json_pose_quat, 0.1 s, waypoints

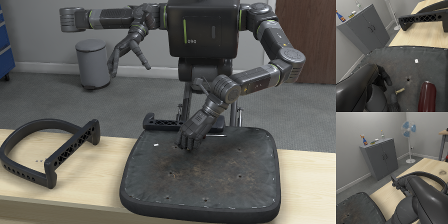R 506 -188 1002, 64 38 -67, 55 -83 5, 96, tips 15 -12 123, 21 106 124, 4 106 125, -13 107 122, -28 104 102. L 644 24 805, -12 -14 -98, -75 66 0, 9, tips 18 -30 106, 18 -64 107, 6 -43 73, -10 -40 65, -21 -39 59. Camera 1729 203 1572, -84 -19 -50, -19 98 -4
{"right": {"position": [0.506, -0.188, 1.002], "rotation": [0.096, -0.871, -0.273, -0.396], "gripper": 0.096, "thumb": [0.015, -0.012, 0.123], "index": [0.021, 0.106, 0.124], "middle": [0.004, 0.106, 0.125], "ring": [-0.013, 0.107, 0.122], "little": [-0.028, 0.104, 0.102]}, "left": {"position": [0.644, 0.024, 0.805], "rotation": [0.087, 0.409, -0.907, 0.041], "gripper": 0.009, "thumb": [0.018, -0.030, 0.106], "index": [0.018, -0.064, 0.107], "middle": [0.006, -0.043, 0.073], "ring": [-0.010, -0.040, 0.065], "little": [-0.021, -0.039, 0.059]}}

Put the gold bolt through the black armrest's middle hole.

{"right": {"position": [0.506, -0.187, 1.002]}, "left": {"position": [0.642, 0.021, 0.789], "rotation": [0.086, 0.405, -0.909, 0.041], "gripper": 0.007, "thumb": [0.018, -0.031, 0.106], "index": [0.018, -0.062, 0.107], "middle": [0.006, -0.043, 0.074]}}
